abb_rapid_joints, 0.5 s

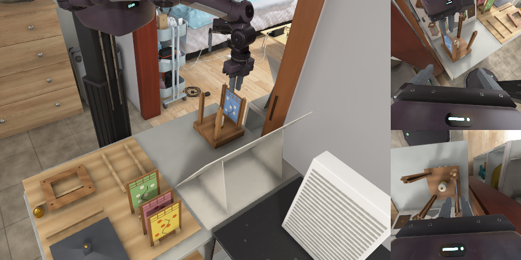R joints 102 -8 -123 64 -63 25 11, 530 58 201, 0 0 -100, 44 90 0, 22. L joints 103 89 -115 130 -44 9 67, 411 201 267, 29 -58 -76, -90 -44 0, 110. Torso joints 879. Base. Camera 826 -838 814, -34 66 -67, 87 49 4
T_ROB_R: MoveAbsJ [101.7,-8.4,-122.5,64.3,-62.9,24.7,11.4], vmax, fine, tool0;
T_ROB_R: g_MoveTo 22.2;
T_ROB_L: MoveAbsJ [102.6,89.3,-114.6,130.2,-43.8,8.6,66.8], vmax, fine, tool0;
T_ROB_L: g_MoveTo 110.0;
Set_torso [878.9];
Set_base [0.0,0.0,0.0];

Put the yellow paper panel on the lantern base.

T_ROB_R: MoveAbsJ [108.0,7.0,-119.4,77.7,-66.9,23.0,19.5], vmax, fine, tool0;
T_ROB_R: g_MoveTo 28.2;
T_ROB_L: MoveAbsJ [102.7,89.3,-114.5,130.2,-43.9,8.6,67.0], vmax, fine, tool0;
Set_base [0.0,0.1,0.0];
